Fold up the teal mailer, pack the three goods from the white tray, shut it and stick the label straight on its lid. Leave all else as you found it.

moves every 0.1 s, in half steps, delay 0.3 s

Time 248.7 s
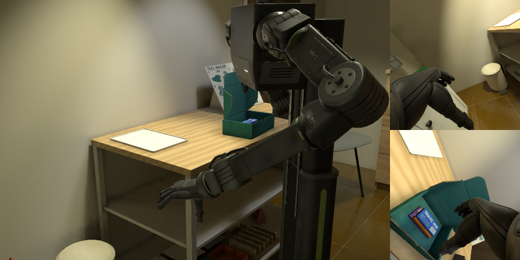C516 R566584703524591535418500558076t512495605i518584606m503584605r490584602l477583588e581576612 L490616476480595526588529462081t513511603i518411604m503410605r490410602l476413586e569535429

R498456501e497450499 L500454500e501454502
R500466500e495454496 L500464500e503466505
R500482500e495472496
Re496486497
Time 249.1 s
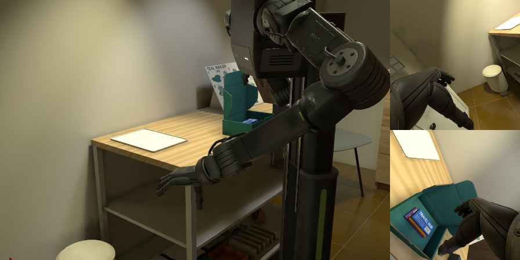C516 R566575703524591535418500558076t512495605i518584606m503584605r490584602l477583588e581567612 L489607476480595526588529462081t513511603i518411604m503410605r490410602l476413586e569527429

hold
hold
hold
hold
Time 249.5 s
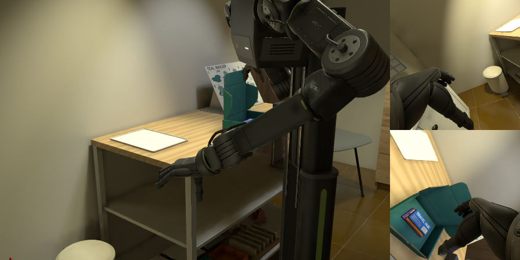C516 R566571703524591535418500558076t512495605i518584606m503584605r490584602l477583588e580562611 L490603476480595526588529462081t513511603i518411604m503410605r490410602l476413586e570523430

B498496496
B494490491
L500498504 B489483484
B485476477
B481469471
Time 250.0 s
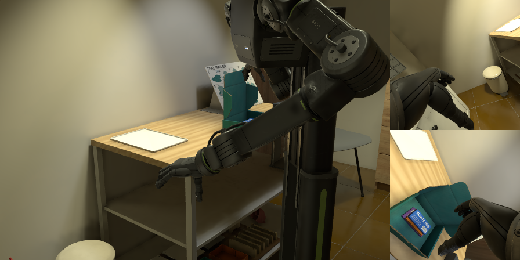C516 R567570704525590535419500558076t512495605i518584606m503584605r490584602l477583588e580562611 L489603477481595526588529461081t513511603i518411604m503410605r490410602l476413586e570523430

B477463465
B473458460
B469453455
B466449451
